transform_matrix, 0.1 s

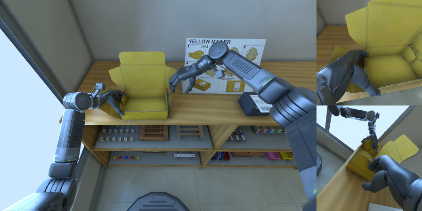R 566 -107 134, 0 15 -99, -1 99 15, 50, tips 15 15 124, 21 79 125, 5 79 126, -12 80 122, -27 82 109. L 541 176 62, 6 -64 -77, -99 -14 4, 96, tips 15 20 119, 24 -112 120, 2 -119 118, -12 -110 120, -28 -107 100. Base. Head 0 47. Camera 88 0 571, 66 0 -75, 0 -100 0
right matrix: -1.000 -0.011 0.003 0.566 -0.011 0.989 0.150 -0.107 -0.005 0.150 -0.989 0.134; gripper: 0.050; thumb: 0.015 0.015 0.124; index: 0.021 0.079 0.125; middle: 0.005 0.079 0.126; ring: -0.012 0.080 0.122; little: -0.027 0.082 0.109
left matrix: 0.135 -0.989 0.055 0.541 -0.759 -0.139 -0.636 0.176 0.637 0.044 -0.770 0.062; gripper: 0.096; thumb: 0.015 0.020 0.119; index: 0.024 -0.112 0.120; middle: 0.002 -0.119 0.118; ring: -0.012 -0.110 0.120; little: -0.028 -0.107 0.100
base: 0.000 0.000 0.000
head: 0.000 0.820

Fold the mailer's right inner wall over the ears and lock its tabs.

right matrix: -1.000 -0.012 0.003 0.565 -0.011 0.989 0.151 -0.083 -0.005 0.151 -0.989 0.131; thumb: 0.016 0.015 0.125
left matrix: 0.138 -0.989 0.047 0.541 -0.756 -0.136 -0.640 0.176 0.640 0.053 -0.767 0.060; thumb: 0.015 0.019 0.119; index: 0.021 -0.113 0.119; middle: 0.004 -0.115 0.120; little: -0.028 -0.108 0.100
